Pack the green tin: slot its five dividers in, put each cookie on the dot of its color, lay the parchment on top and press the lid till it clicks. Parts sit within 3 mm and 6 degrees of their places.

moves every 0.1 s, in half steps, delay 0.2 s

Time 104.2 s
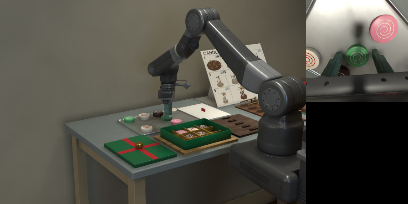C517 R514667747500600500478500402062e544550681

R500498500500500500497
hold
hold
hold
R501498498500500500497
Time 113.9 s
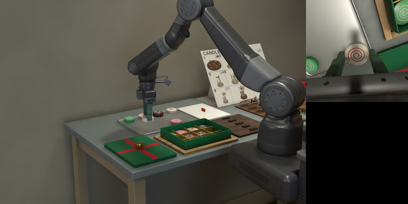C517 R493653707500600500524500403050e536530654

R574494421
R572500422
R574500423
R570502428
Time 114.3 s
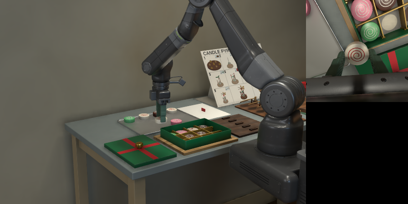C517 R506651692500600500524500403050e542521648

R561506436
R542512454
R523518475
R510526490
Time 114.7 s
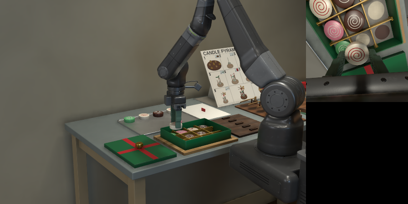C517 R521653677500600500524500403050e548514640

R504528498
R503516500
R501504498
hold
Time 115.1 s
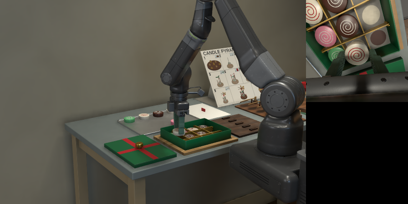C517 R522658676500600500524500403050e545516642

hold
R501506498
R500512497
R500518497
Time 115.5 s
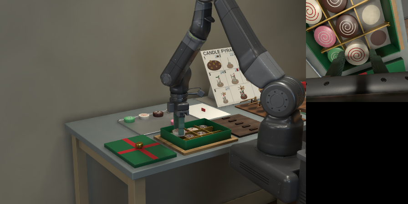C517 R522658676500600500524500403050e545516642

R501520498
R503518500
R503510500500500500504
R501504498
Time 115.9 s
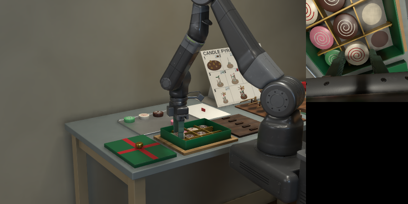C517 R521663676500600500524500403050e542520643

hold
hold
hold
hold
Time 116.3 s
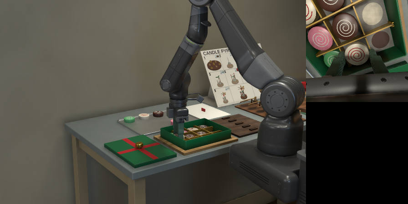C517 R521663676500600500524500403054e541520644

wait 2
R506472499
R506446505500500500508
R506446518
R503464538
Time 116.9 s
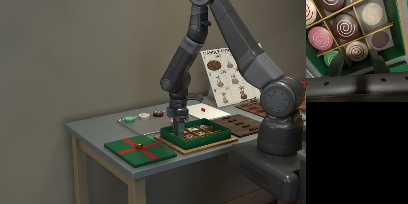C517 R522660676500600500524500403054e545516642

R499480568
R498490596
R499496607
R499498607
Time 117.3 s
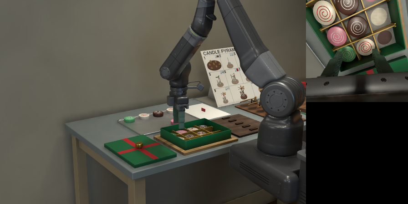C517 R522653687500600500524500403062e549517647

R499498607
R499498607
R499498607
R499500607
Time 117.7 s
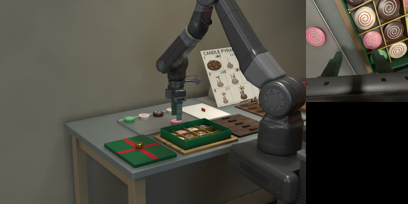C517 R521652711500600499524499403062e549524660

R499500607
R498498606
R498498606
R499498607
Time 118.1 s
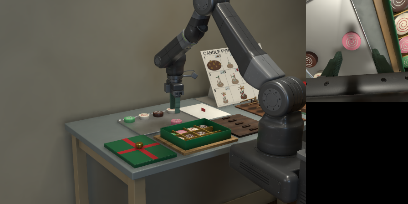C517 R520653734500600499524499403062e550534672

R499498607
R499500604
R499506597
R498512586
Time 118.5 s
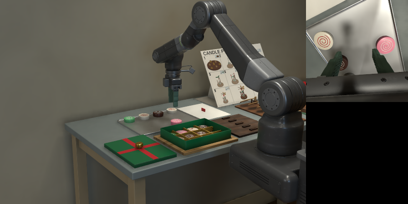C517 R520652755500600499524499403062e550545682

R499520558
R500524528
R501524508
R502520501
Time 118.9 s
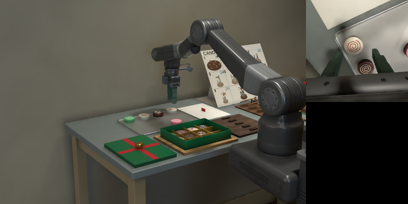C517 R519655773501600499524499403062e549562692

R500512500
hold
hold
hold
